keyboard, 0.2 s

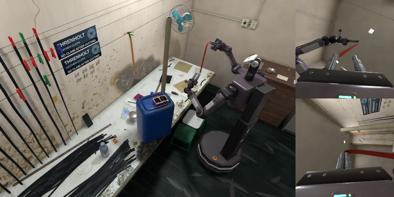R 610 853 1669, -75 -48 -45, -41 88 -24, 2. L 541 1196 1626, 42 -87 26, -74 -49 -45, 50. Base. Camera 1706, 1 69 72, 100 -1 0

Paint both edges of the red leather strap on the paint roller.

R> d1 r1 x1
